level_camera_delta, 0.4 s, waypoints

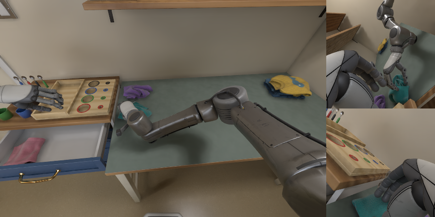R -205 554 486, -25 88 40, -46 -47 75, 35, tips 15 26 134, 25 76 135, 7 77 135, -11 77 131. L -437 390 380, 32 88 35, -92 37 -9, 45, tips 14 -21 134, 25 -81 136, 7 -81 135, -12 -82 131. Base. Head 0 46. Camera 1391, 0 72 69, 100 0 0

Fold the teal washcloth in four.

R492503519489500492501t500500500i500500500m500501500r500501500 L500500500500500500501t500500500i500500500m499500500r500500500 B500500500 E501498
